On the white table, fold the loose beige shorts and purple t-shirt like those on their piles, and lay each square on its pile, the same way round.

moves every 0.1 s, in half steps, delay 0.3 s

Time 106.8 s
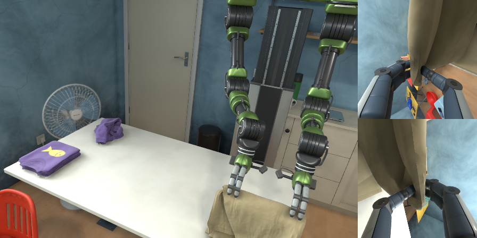C525 R560647422464552422478415453007t500489641i512514646m488514646e578593543 L604647401464552423522585548007t500512642i512487645m488488646e660601513

R506520522 L508520522
R503512514
hold
L502500504
R500498504
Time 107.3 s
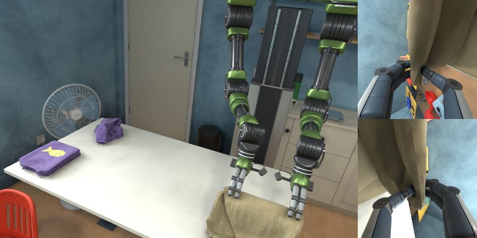C525 R562653427464551422479414453007t500490641i512514646m488514646e579596547 L606653406464552422522586547007t500512642i512487645m488488646e662604518

hold
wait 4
R500502506 L502500506
R503504510498500500500 L505504510
R505510518 L507510516498500502500
R508514522 L509514519
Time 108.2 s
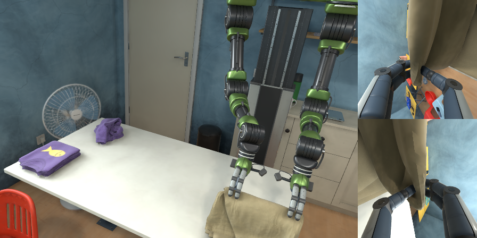C525 R562654427464551422479414453007t500490641i512514646m488514646e579597548 L607654406464552422522586547007t500512642i512487645m488488646e662604519

R510520527496498502500 L512520525496500502500
R512524531 L514526531
R515534539496500502500 L517532537496500502500
R517536541496500502500 L517538541496498502500
R517542545496500502500 L519542543494498502500
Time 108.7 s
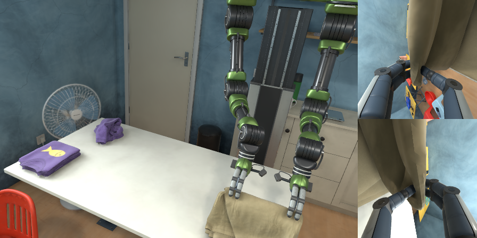C525 R564656430464550421479414454007t500490641i512514646m488514646e580598551 L608656410463551422521586546007t500512642i512487645m488488646e664605522

R517542543494500502500 L519544543
R517546543 L519544543494500502500
R517546543494500502500 L519546541494500502500
R517548543494500502500 L519548541494500502500
R517548543494500502500 L519548541494500502500
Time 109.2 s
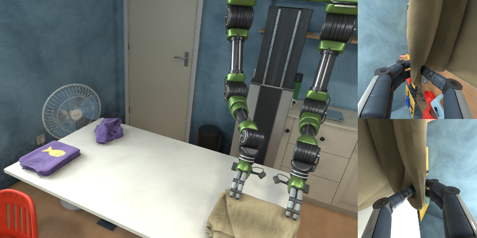C525 R568665439463547420480412457007t500490641i512514646m488514646e581603560 L612665418463548420520588543007t500512642i512487645m488488646e668609531

R517550541494498502500 L519550541494500502500
R517550539494498502500 L517550537492500503500
R514548533492500505500 L514548533492500503500
R510546527492500505500 L512544525492500505500
R508540522 L510540521
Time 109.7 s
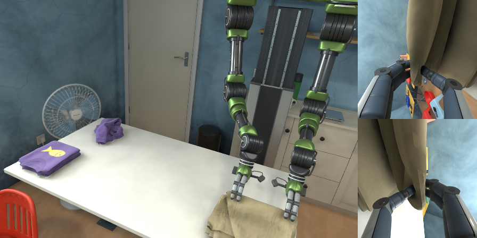C525 R571675446463544418481410460007t500490641i512514646m488514646e582606566 L616675426462544418518590540007t500512642i512487645m488488646e672610538

R505536518496498502500 L507534516496500502500
R505528514496500502500 L507528512496500502500
R503520510 L505520510
R500512506 L502512506
hold
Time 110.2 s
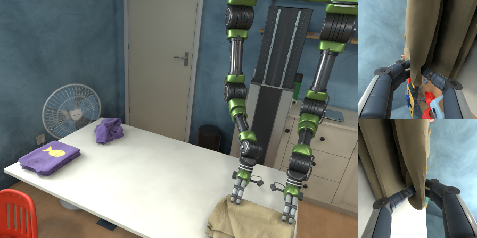C525 R573683450462540416484408464007t500490641i512514646m488514646e583606568 L617683429461540417517592536007t500512642i512487645m488488646e673611540

hold
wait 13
R498498500502500500500t500511495i500487494m500486494 L500498500500498498500t500487494i500512495m500513494
Rt500495502i500502499m500502499 L500496500502498498500t500504501i500497500m500497499
R498496500502500498500t500479504i500517500m500516500 Lt500520503i500482501m500482500
R498496502502500498500t500475504i500520500m500520500 L500494500502500498500t500523503i500479501m500478500
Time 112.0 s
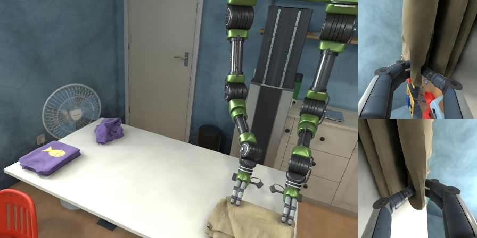C525 R573685451461539416484408465007t500490641i512514646m488514646e583606567 L618685430461539417516592535007t500512642i512487645m488488646e673611540

R500494502504500498500t500477502i500519500m500519500 L500494500504500498500t500522502i500480500m500478500
R500494502t500483500i500509500m500509500 L500492502t500513501i500491500m500490500
R500494504504500498500 L500492504504500498500t500508500
R500494504504500498500t500492500 L500492506504500498500t500505500i500501500m500501500
R502494506504500498500t500495501m500500501 L500492506504500498500
